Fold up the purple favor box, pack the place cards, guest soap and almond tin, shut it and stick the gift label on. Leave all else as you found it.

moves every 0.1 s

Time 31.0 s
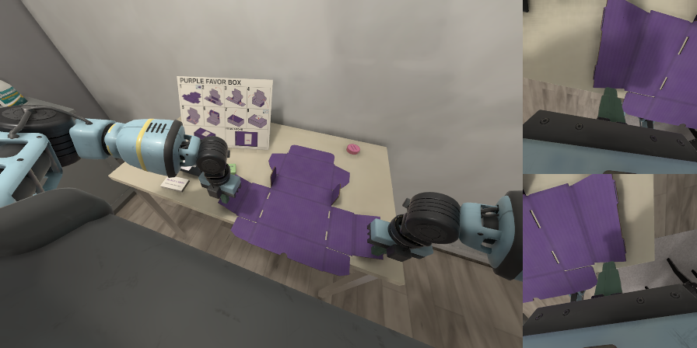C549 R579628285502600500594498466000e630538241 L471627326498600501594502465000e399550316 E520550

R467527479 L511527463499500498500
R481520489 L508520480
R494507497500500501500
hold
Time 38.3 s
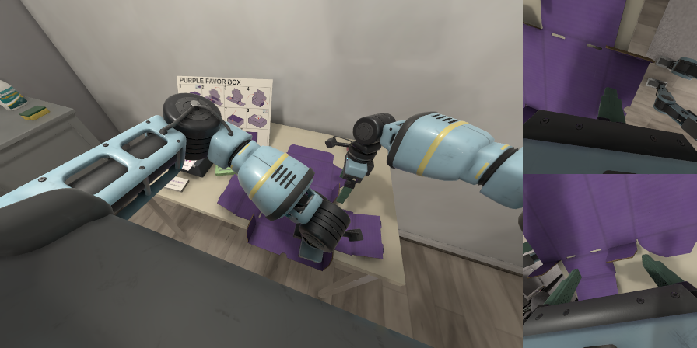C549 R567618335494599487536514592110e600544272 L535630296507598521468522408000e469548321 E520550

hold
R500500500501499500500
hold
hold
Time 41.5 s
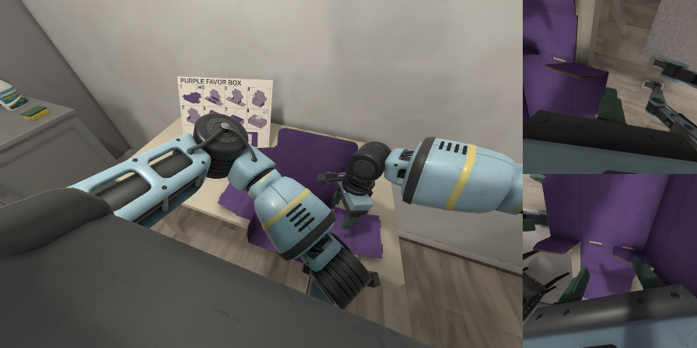C549 R562623313501599490497510599077e611542266 L538634279508597523467525409000e481555315 E520550

L524500487
hold
R500513498 L501500502
hold
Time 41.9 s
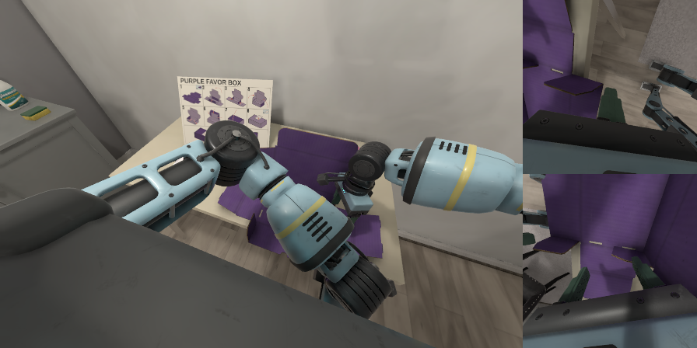C549 R562623313501599490497510599077e611542265 L544634275508597523467525409000e486556311 E520550

hold
hold
L501501503
hold
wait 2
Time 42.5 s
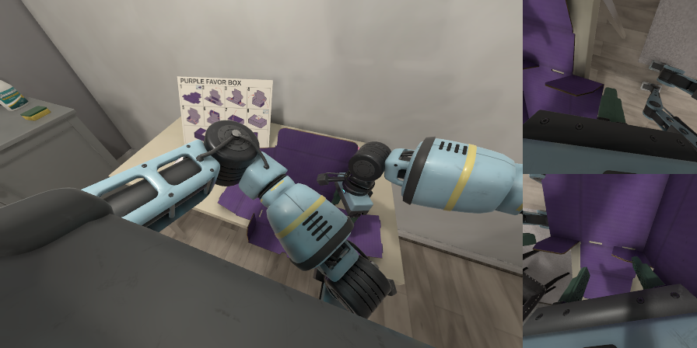C549 R562623313501599490497510599077e611542265 L544634275508597523467525409000e486556312 E520550

L503501505
R500513497 L505502508
L505502510
L504501509
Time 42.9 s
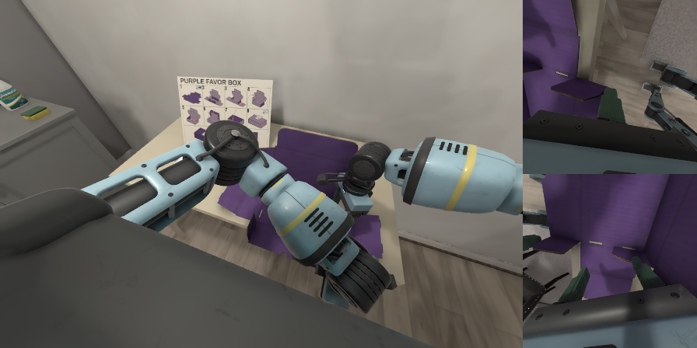C549 R562623313501599490497510599077e611542265 L546635278508597523467524409000e486556312 E520550

L502499507
L502497507
L503492511503499499500
L505486515506499498500e501485502
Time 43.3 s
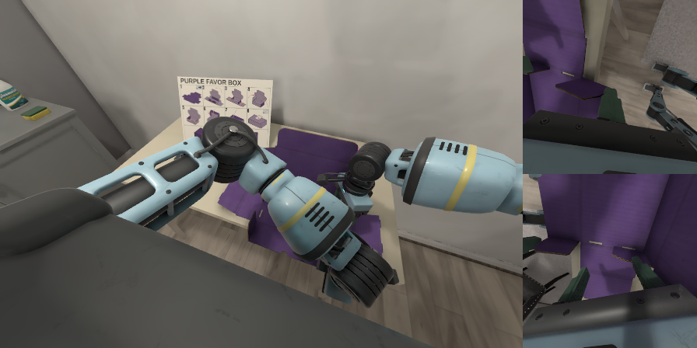C549 R562623313501600490497510599077e611542265 L547632280509596525467527409000e486555312 E520550

L507484520508500497500e501483502
L509484525509500496500e500484502
L510487530509499496500
L509492528509499497500
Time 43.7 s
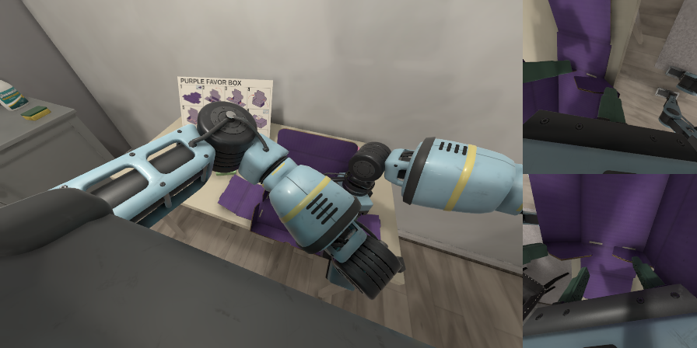C549 R562623313501600490497510599077e611542266 L549625288513593535469537412000e486548313 E520550

L502500508508500498500
L494507484506500498500
L490516474505500498500
L489521475504500498500e511522489
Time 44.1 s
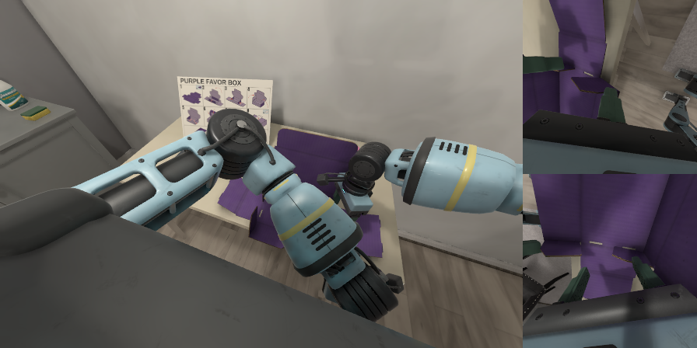C549 R562623313501600490497510599077e611542265 L547629283516588545471548417000e489550310 E520550

L485523481503500499500e503528493
L481521487502500499500e498524497
L487521495e497517498
L497520503e495518498
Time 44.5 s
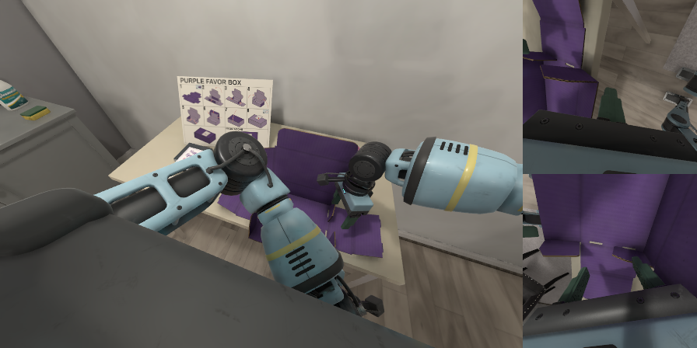C549 R562623313501600490497510599077e611542265 L541638278517586547471550419000e490560308 E520550

L504512513501500500500e491517501
L507503519502500500500e492507504
L507491518504500499500
L506482515505500498500
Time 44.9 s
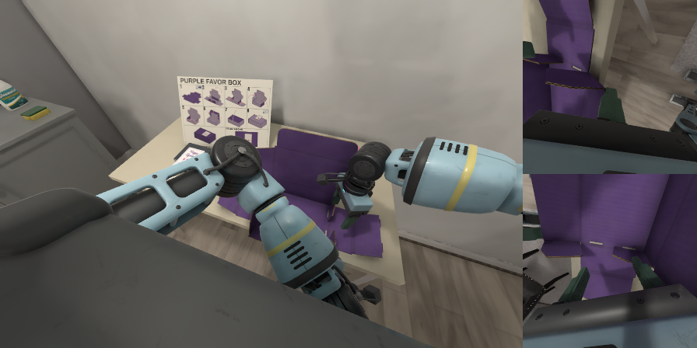C549 R562623313501600490497510599077e611542265 L543637284518584551472554421000e487563309 E520550

L506480517
L507481519
L507485519
L506488517
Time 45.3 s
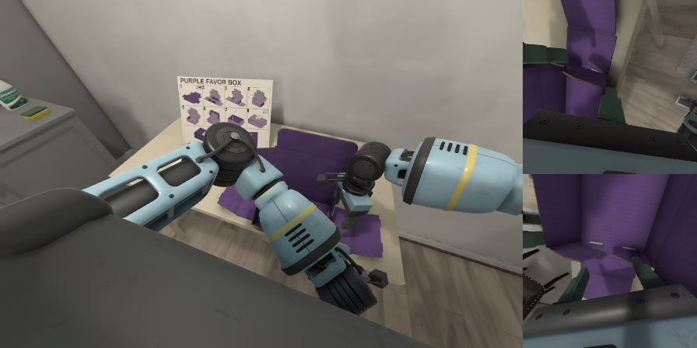C549 R562623313501600490497510599077e611542265 L545630290518583552472555422000e485557312 E520550

L504493511
hold
hold
hold
R501513498494499500500 L503497510
